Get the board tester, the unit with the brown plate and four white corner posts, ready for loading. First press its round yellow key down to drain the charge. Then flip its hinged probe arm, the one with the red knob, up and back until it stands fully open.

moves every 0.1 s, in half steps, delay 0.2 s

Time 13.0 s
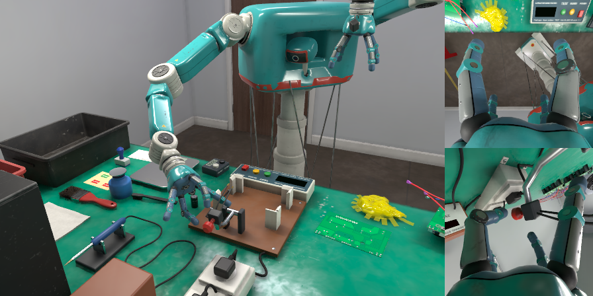C525 R479614412548544424545413478055t500464623i590500614m500534623r410500614e447561519 L590546490500600501404500471126t500573623i573500623m500427623r427500623e650501528

R486420533i504500497r497500497
R491450518r497500497
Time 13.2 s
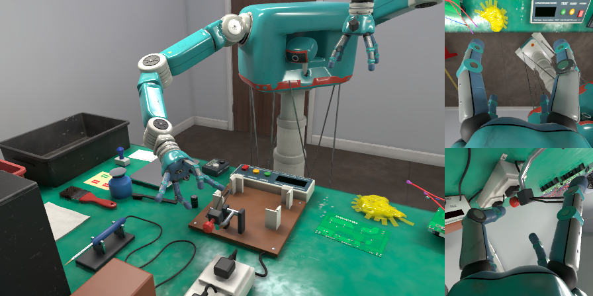C525 R476608417548544424545413478059t500463623i590500614m500536623r409500613e439553525 L590546490500600501404500471126t500573623i573500623m500427623r427500623e650501528

R497482506i503500497r498500498
Ri503500497
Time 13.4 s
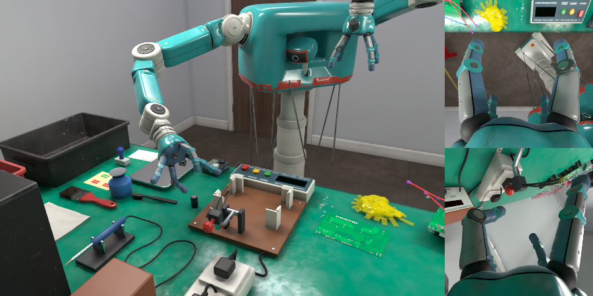C525 R474597422548544424545413478060t500463623i592500612m500536623r408500613e435545528 L590546490500600501404500471126t500573623i573500623m500427623r427500623e650501528

Ri503500497
hold
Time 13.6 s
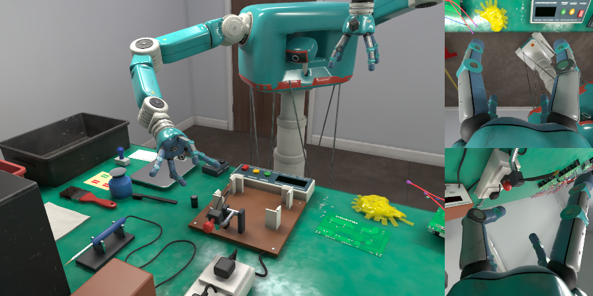C525 R473595422548544424545413478060t500463623i593500611m500536623r409500613e434543529 L590546490500600501404500471126t500573623i573500623m500427623r427500623e650501528

Rr496500497
R499498503501500502500
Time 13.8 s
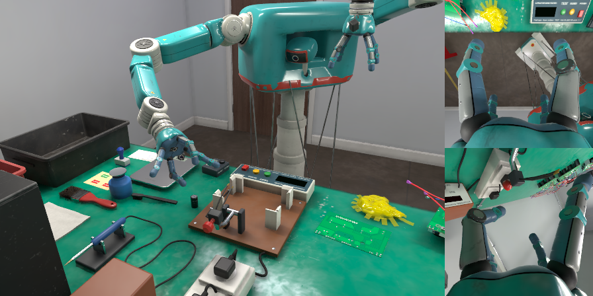C525 R473595422548544424545413479060t500463623i593500611m500536623r410500614e434543529 L590546490500600501404500471126t500573623i573500623m500427623r427500623e650501528

hold
Rr497500497
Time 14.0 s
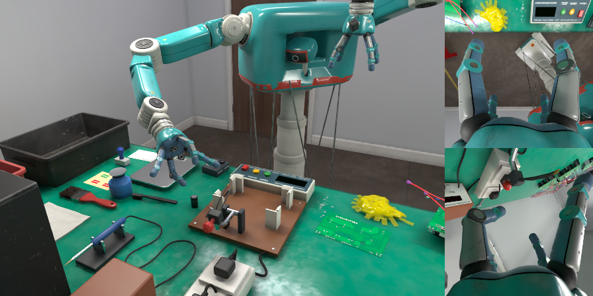C525 R473595422548543424545413479060t500463623i593500611m500536623r410500614e434543529 L590546490500600501404500471126t500573623i573500623m500427623r427500623e650501528

Rr497500497
Rr497500497
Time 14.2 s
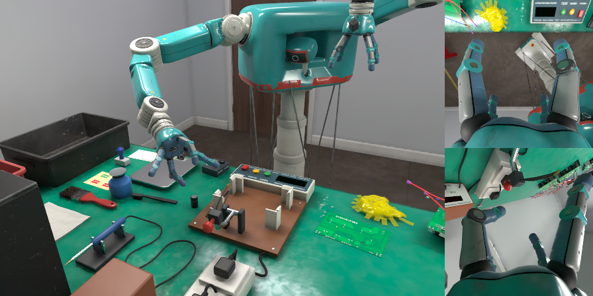C525 R473595422548544424545414478060t500463623i593500611m500536623r407500612e434543529 L590546490500600501404500471126t500573623i573500623m500427623r427500623e650501528

hold
hold
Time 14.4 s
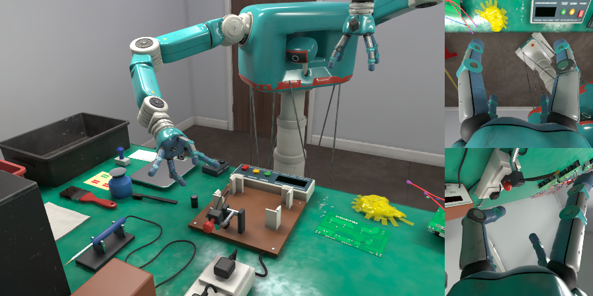C525 R473595422548544424545414478060t500463623i593500611m500536623r407500612e434543529 L590546490500600501404500471126t500573623i573500623m500427623r427500623e650501528

hold
hold
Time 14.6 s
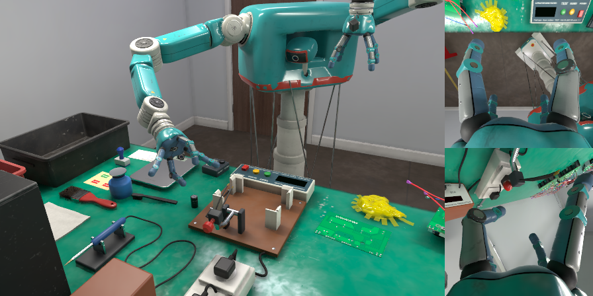C525 R473595422548544424545414478060t500463623i593500611m500536623r407500611e434543529 L590546490500600501404500471126t500573623i573500623m500427623r427500623e650501528

hold
hold
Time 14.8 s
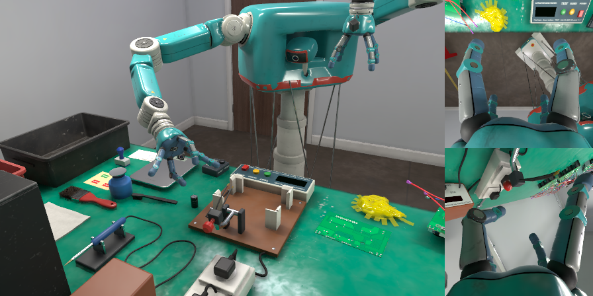C525 R473595422548544424545414478060t500463623i593500611m500536623r407500611e434543529 L590546490500600501404500471126t500573623i573500623m500427623r427500623e650501528

hold
hold
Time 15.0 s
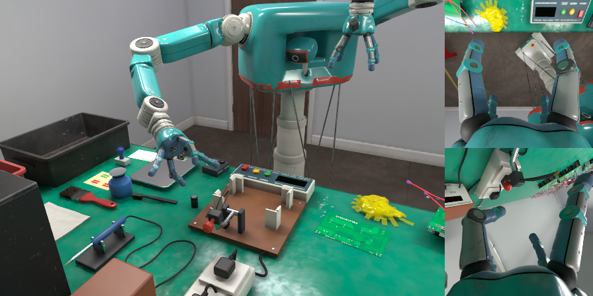C525 R473595422548544424545414478060t500463623i593500611m500536623r407500611e434543529 L590546490500600501404500471126t500573623i573500623m500427623r427500623e650501528

done
